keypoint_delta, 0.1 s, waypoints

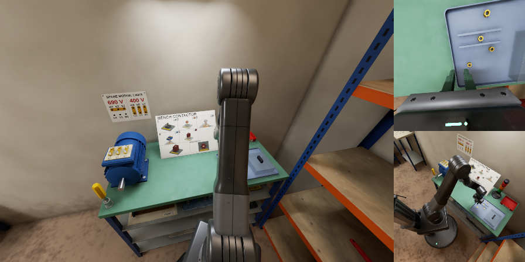R 185 661 573, -1 100 0, 99 1 17, 21. Base. Camera 739, 0 59 81, 100 0 0

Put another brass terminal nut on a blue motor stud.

R528530503504500496502499504 B500501500
